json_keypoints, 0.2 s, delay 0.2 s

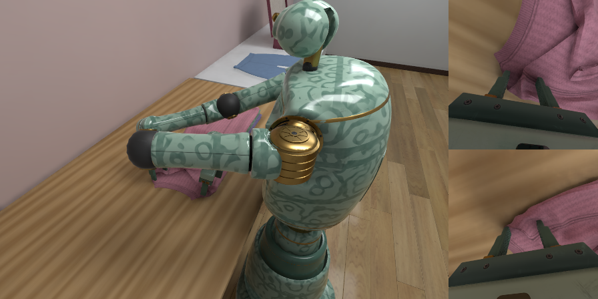R 555 61 18, -1 -3 -100, -16 -99 3, 54. L 354 65 20, 20 -1 -98, 12 -99 3, 55. Base. Camera 57 703 725, 27 -75 -61, -94 -35 2
{"right": {"points": [556.5, 64.8, 138.3, 561.4, 98.2, 17.2, 549.5, 24.7, 19.4]}, "left": {"points": [330.2, 66.4, 137.4, 358.8, 28.5, 21.0, 349.6, 102.5, 18.6]}, "base": [0.0, 0.0, 0.000]}

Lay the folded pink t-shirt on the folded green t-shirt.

{"right": {"points": [556.7, 64.8, 132.8, 561.6, 98.2, 11.8, 549.7, 24.7, 14.0]}, "left": {"points": [329.5, 66.2, 132.3, 358.1, 28.3, 16.0, 349.0, 102.3, 13.5]}, "base": [0.0, 0.1, 0.000]}
